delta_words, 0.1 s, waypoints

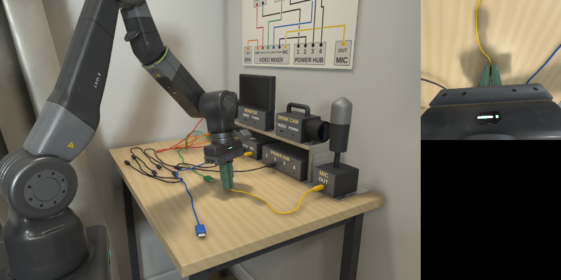R 40 352 792, 10 99 -10, -71 0 -70, 3. Base. Camera 375, -1 27 96, 100 3 0

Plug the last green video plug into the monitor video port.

R down 8 tipaway 0 open 15 B500500500
